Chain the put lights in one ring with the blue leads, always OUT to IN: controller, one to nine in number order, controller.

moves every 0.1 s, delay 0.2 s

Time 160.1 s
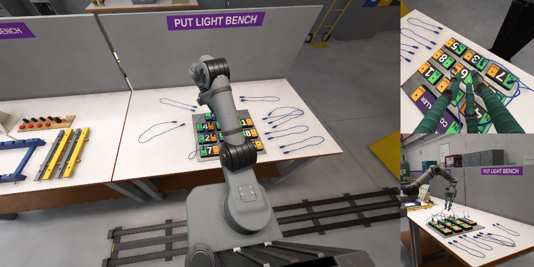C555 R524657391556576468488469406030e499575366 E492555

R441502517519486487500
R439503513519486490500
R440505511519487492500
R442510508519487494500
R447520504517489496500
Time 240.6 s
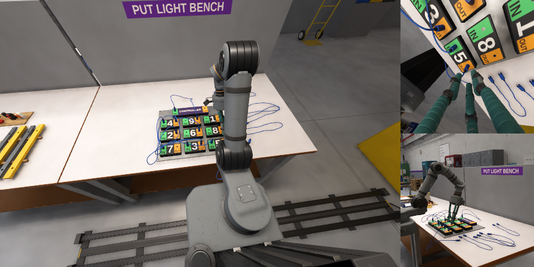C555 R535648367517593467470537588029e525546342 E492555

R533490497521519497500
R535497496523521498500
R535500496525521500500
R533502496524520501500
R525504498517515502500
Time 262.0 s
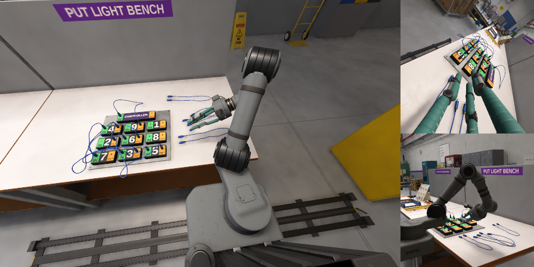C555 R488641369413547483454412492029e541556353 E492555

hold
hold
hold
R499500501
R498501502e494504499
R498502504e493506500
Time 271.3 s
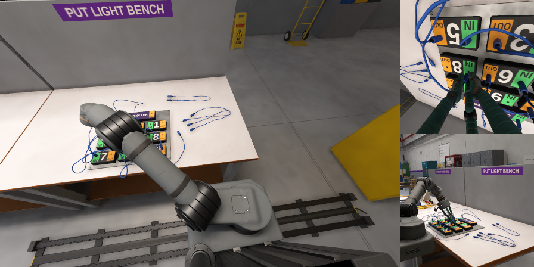C555 R422661368527590535446544428016e446575308 E492555

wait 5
R500501499
R500502499
R500503499
R500505500
R500509500
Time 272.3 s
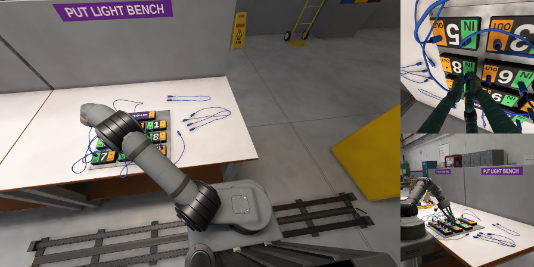C555 R422662367527590535446544428016e446575307 E492555

R501511500
R501512499
R502513500
R502511500
hold
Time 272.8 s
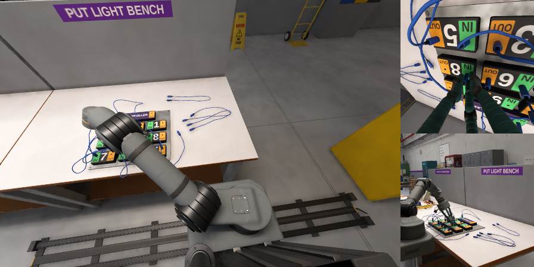C555 R422665368527589536446545429016e445576307 E492555

hold
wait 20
R502509500498500500513
R501505500
R500501499
R500497500
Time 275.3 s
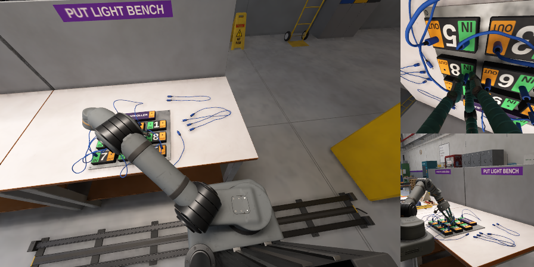C555 R422665367526589536447545428020e445576307 E492555

R499498499
R498495499
R497490498
R497479496
R499470495499501500500
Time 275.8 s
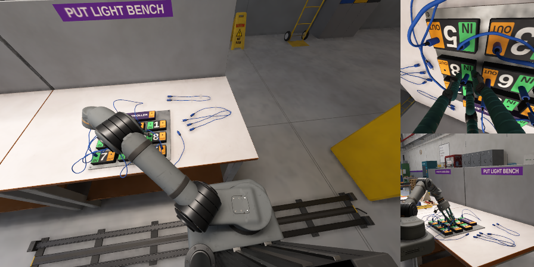C555 R421663367527590535447544428030e446575307 E492555

R509466500497503500500
R522467507494506500500
R538471513490509500500
R549476517486512501500e528490532
R557483516484514503500
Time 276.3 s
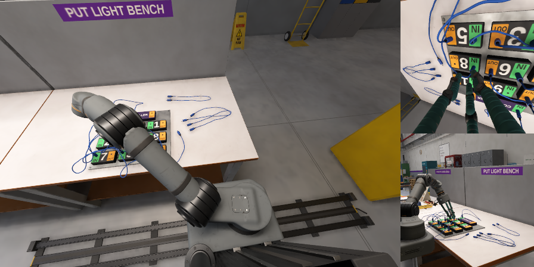C555 R427647367528592528442539429030e453566311 E492555

R559490513484516504500
R561496510484517506500
R561500508484518508500
R561501505484519510500
R559500503485520513500
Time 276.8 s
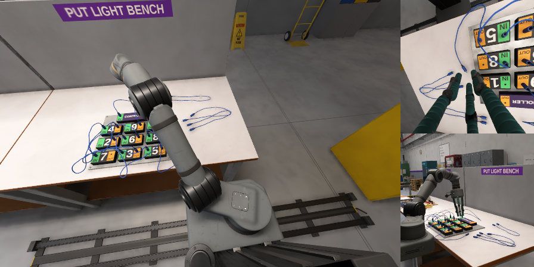C555 R458640374522597494421514440030e474560330 E492555

R557499502487522515500
R555498501489523517500e556499519
R551498501492524518500e556499513
R548498502495525519500e557498508
R546499503497525519500
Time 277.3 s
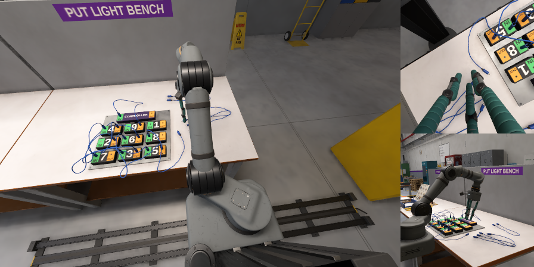C555 R489640376486594468405478476030e503558342 E492555

R545499505500525519500
R544500507503525517500
R545500509505526516500
R547500509507526515500
R550500509508526513500
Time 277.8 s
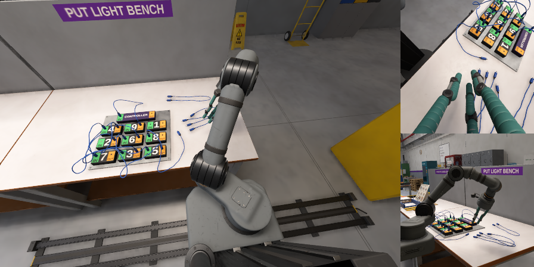C555 R514639378443581485418445519030e532558341 E492555

R552500508510526511500
R554501507511527509500e537508476
R557501505511527507500e533509474
R557500502511526506500
R557499499511525504500
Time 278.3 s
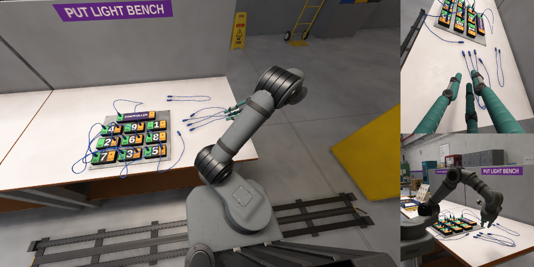C555 R543640383430564532450424541030e555562330 E492555

R556499496510524503500
R553498493509522502500
R548498493508520501500
R535499495506515500500
R521500496504509500500
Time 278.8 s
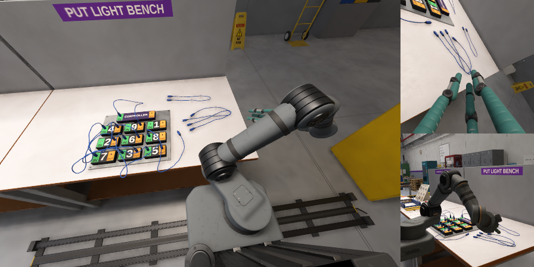C555 R573639381449549571474413542030e567564316 E492555

R510500498502505499500
hold
R499499501499500500500
R499500501
hold
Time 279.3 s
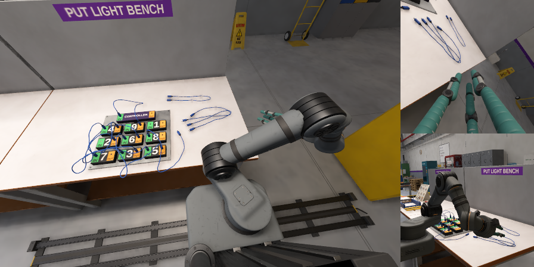C555 R581638379459545579479411540030e569565314 E492555

hold
hold
B500503500
B500509500
B500518500
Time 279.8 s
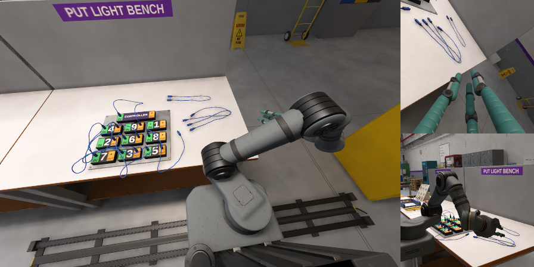C555 R581639379458546579480411541030e568565314 E492555

B500528500
B500537500
B501545500
B501552501
B500557501
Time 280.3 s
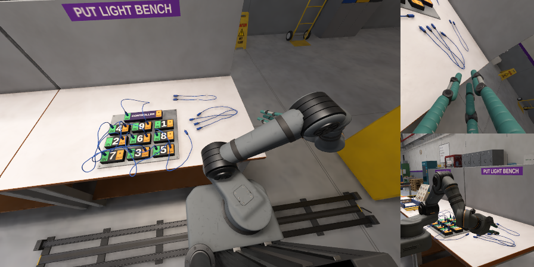C555 R581638379458546579480411541030e568565314 E492555

B500562500
B501566500
B501568500
B500569500
B501568500
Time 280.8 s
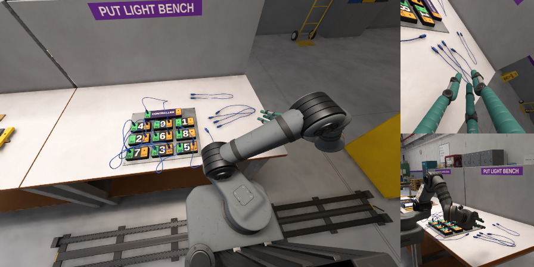C555 R581638379458546579479411541030e569565314 E492555

B501566501
B500563501
B501559500
B501553500
B500546500
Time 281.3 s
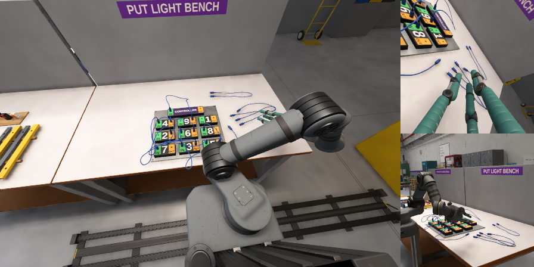C555 R581638379458546579479411541030e569565314 E492555

B500539500
B501530500
B501521500
B500511500
hold
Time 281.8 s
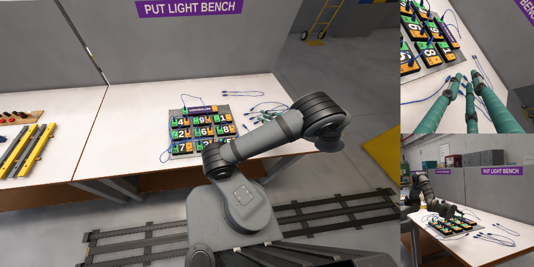C555 R582638379459546579479411541030e569565314 E492555

hold
hold
hold
hold
hold
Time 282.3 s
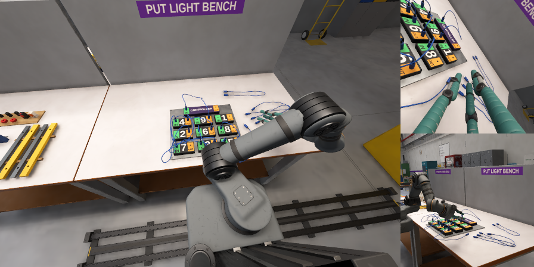C555 R581638379458546579479411541030e569565314 E492555

hold
R500507500
R500515499
R500528499501500500500
R501540499
R501546498501500500500
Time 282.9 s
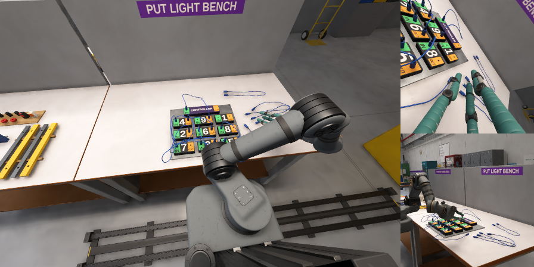C555 R581643379458545579479411540030e572569314 E492555

R500544498501500500500
R500533499
R500520499
R500509499
R500503500
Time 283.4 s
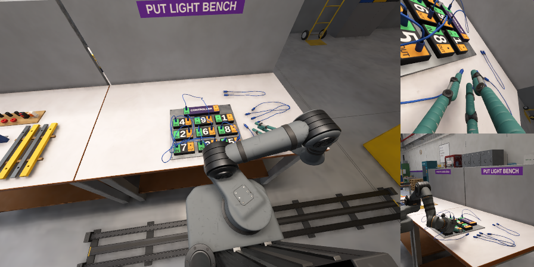C555 R581664378457543580480410538030e581583315 E492555

hold
hold
hold
R496503507500499500500
R492508515500498500500
R487514523500496500500
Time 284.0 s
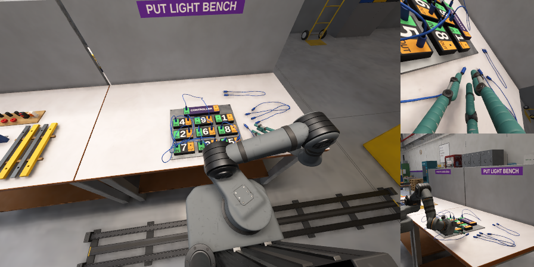C555 R581666379458544579480410539030e581584316 E492555

R485517526500496500500
R488516521500497500500
R493512512
R497508505
R498505503
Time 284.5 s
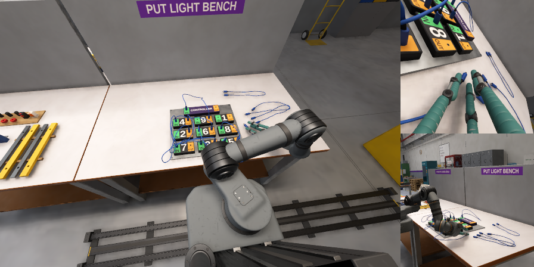C555 R575673390453544576477410537030e580591325 E492555

hold
hold
hold
R498503501499499499477
R498504501
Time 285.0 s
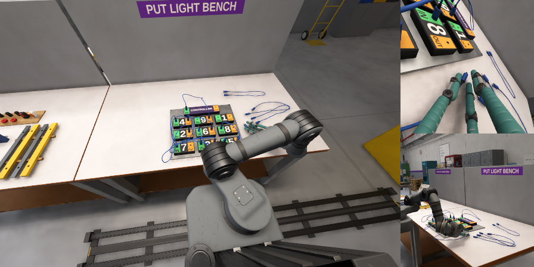C555 R575674391453543577477410537029e580591326 E492555

hold
R497503500
hold
hold
hold
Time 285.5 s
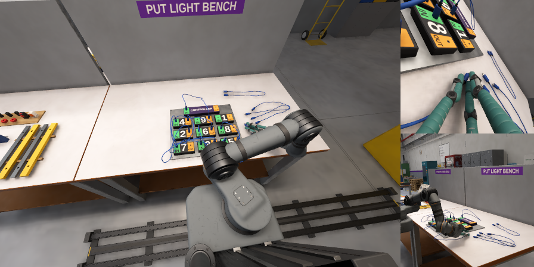C555 R574675391453544577476410538017e580591326 E492555

hold
hold
hold
R499497500
R499491499499499500500
R496479498498498498500
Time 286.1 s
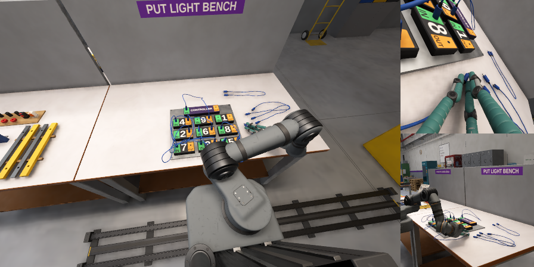C555 R574675391453544576476410538016e580591326 E492555

R493467497496497495500
R487456495492496491500
R483449493489494488500
R476452490488493486500
R470460488487493485500
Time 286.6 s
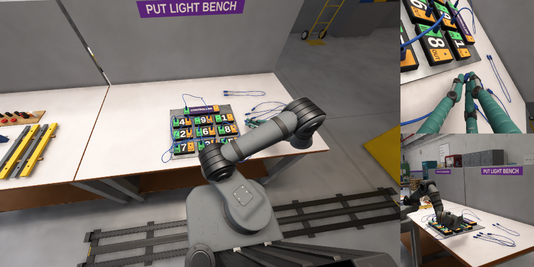C555 R570658389455556570466417544016e565568324 E492555

R460474485485492484500
R451487481484492482500
R446496478484492481500
R444499476483491481500
R444500476482491481500
